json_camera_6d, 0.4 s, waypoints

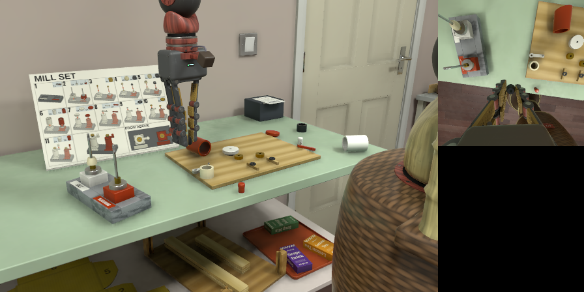R -71 -26 803, 2 94 33, 75 -23 62, 21. Camera 1253, -2 -94 -33
{"arm": {"position": [-0.071, -0.026, 0.803], "rotation": [-0.662, -0.239, 0.711, 0.750, -0.231, 0.620], "gripper": 0.021}}

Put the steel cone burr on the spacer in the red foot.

{"arm": {"position": [-0.228, -0.050, 0.747], "rotation": [-0.656, -0.242, 0.715, 0.755, -0.228, 0.615], "gripper": 0.018}}
